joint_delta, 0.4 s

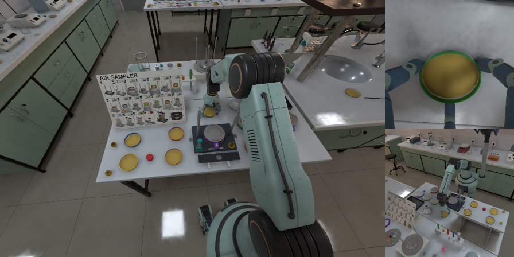R joints 3 47 76 1 48 -62, 589 -28 19, 1 0 -100, 51 86 1, 86, tips 0 -50 147, 44 26 147, -44 26 147. Torso joints 271. Base. Head -12 56. Camera 42 195 679, 55 -12 -83, -21 -98 0

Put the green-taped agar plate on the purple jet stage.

R500477505500518500483t500512499i485491498m516491498
